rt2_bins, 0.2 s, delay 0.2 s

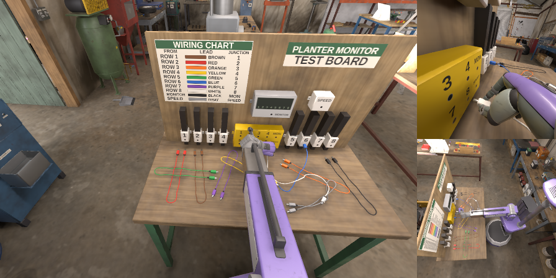R 718 -313 923, 48 -23 -84, -27 -96 10, 0, tips 15 38 121, 16 62 122, 7 32 70, -8 28 64, -17 31 56. Base. Camera 39 154 1692, 72 -14 -67, -19 -98 0

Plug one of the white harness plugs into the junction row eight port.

0 128 128 128 128 128 128 255 126 115 137 125 141 136 128 128 127 127 128 127 128 128 127 128 128 128
